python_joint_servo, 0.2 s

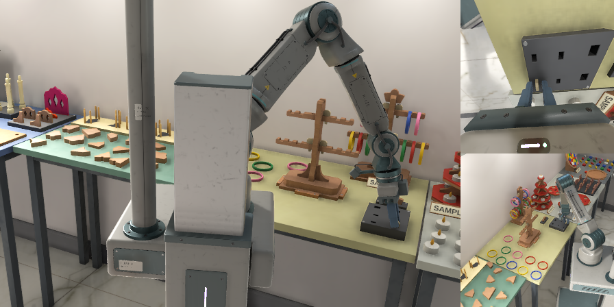R joints 42 44 -28 116 29 14 21, 233 -466 47, -10 -26 -96, 94 -33 0, 19. Torso joints 512. Base. Camera -1018 -86 692, 93 6 -36, 8 -100 4
arm.servo_j([0.735, 0.772, -0.485, 2.020, 0.502, 0.249, 0.365])
arm.gripper.move(0.019)
torso.move(0.512)
base.move(0.000, 0.000, 0.000)

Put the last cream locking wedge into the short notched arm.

arm.gripper.move(0.000)
